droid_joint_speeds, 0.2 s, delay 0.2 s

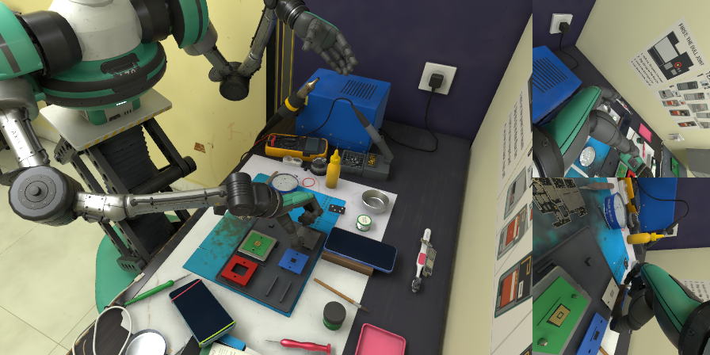R joints 64 17 -68 74 72 -41 -75, 598 91 32, 59 16 -79, -26 97 0, 30, tips 15 15 107, 16 78 107, 7 43 74, -10 40 66, -21 39 60. L joints 11 27 36 143 51 -87 98, 458 315 329, 67 -70 -25, -60 -71 36, 96, tips 15 12 123, 21 -106 124, 4 -106 125, -13 -107 122, -28 -104 102. Torso joints 215. Camera 881 -373 660, -50 56 -66, 75 67 0

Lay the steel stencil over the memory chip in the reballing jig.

[-0.06, -0.05, -0.01, -0.11, 0.02, 0.07, -0.11, 0.68, 0.000, 0.000, 0.000, 0.000, 0.000, 0.000, 0.000, 0.000, 0.000, 0.000, 0.000, 0.000, 0.000, 0.000, 0.000, 0.00, 0.00, 0.00, 0.00, 0.00, 0.00, 0.00, 0.00, 0.000, 0.000, 0.000, 0.000, 0.000, 0.000, 0.000, 0.000, 0.000, 0.000, 0.000, 0.000, 0.000, 0.000, 0.000, 0.000]
